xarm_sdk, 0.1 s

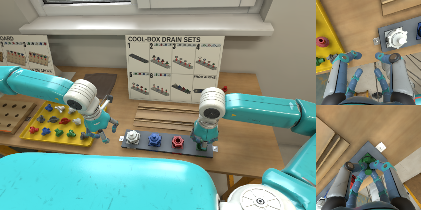R 321 -243 53, -4 -1 -100, -99 10 3, 13, tips 0 -13 122, 13 0 122, 0 14 122, -15 0 122. L 324 123 88, 0 0 -100, 43 -90 0, 46, tips 0 29 123, 30 0 123, 0 -30 123, -30 0 123. Base. Camera 33 -142 630, 62 11 -78, 8 -99 -8
right.set_servo_cartesian([321.2, -242.9, 53.4, 178.0, -0.7, -95.4])
right.set_gripper_position(91)
right.move_thumb(0.0, -12.9, 121.8)
right.move_index(13.1, 0.0, 122.1)
right.move_middle(0.0, 14.0, 122.4)
right.move_ring(-14.6, 0.0, 121.9)
left.set_servo_cartesian([323.6, 123.0, 88.4, -179.9, 0.3, 25.6])
left.set_gripper_position(307)
left.move_thumb(0.0, 29.4, 123.1)
left.move_index(29.6, 0.0, 123.2)
left.move_middle(0.0, -29.6, 122.7)
left.move_ring(-29.6, 0.0, 122.8)
base.move(0.0, 0.0, 0.0)

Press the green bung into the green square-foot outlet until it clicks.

right.set_servo_cartesian([321.1, -243.5, 58.6, 178.0, -0.7, -94.9])
right.set_gripper_position(268)
right.move_thumb(0.0, -31.9, 122.8)
right.move_index(32.0, 0.0, 123.0)
right.move_middle(0.0, 29.0, 123.4)
right.move_ring(-29.6, 0.0, 122.9)
left.set_gripper_position(306)
left.move_thumb(0.0, 29.3, 123.0)
left.move_index(30.3, 0.0, 123.3)
left.move_middle(0.0, -29.5, 122.8)
left.move_ring(-29.5, 0.0, 122.9)
base.move(0.0, -0.1, 0.0)
